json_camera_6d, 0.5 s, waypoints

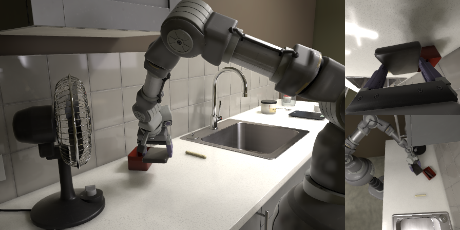R -54 134 1030, 11 70 71, -99 -1 16, 85. Camera 1365, -2 -97 -22
{"arm": {"position": [-0.054, 0.134, 1.030], "rotation": [-0.116, 0.715, -0.689, -0.987, -0.005, 0.161], "gripper": 0.085}}

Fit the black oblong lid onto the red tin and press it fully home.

{"arm": {"position": [-0.123, 0.119, 1.136], "rotation": [-0.140, 0.718, -0.682, -0.983, -0.016, 0.184], "gripper": 0.074}}
